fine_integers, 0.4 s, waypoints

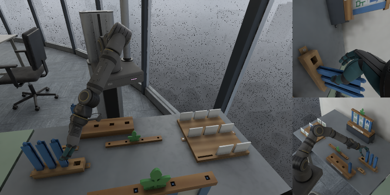R 539 -318 118, -17 -57 -81, 96 -28 0, 46, tips 13 10 104, 17 68 105, 3 69 105. Base. Camera 999 -217 625, -73 38 -57, 45 90 2
53870,-31842,11827,21434,16011,-6988,4591,1253,1008,10446,1730,6849,10505,343,6871,10513,0,0,0

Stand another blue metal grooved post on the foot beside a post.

53816,-31910,11597,21413,16028,-6935,4602,1261,996,10447,1726,6854,10502,347,6876,10509,2,-1,-1
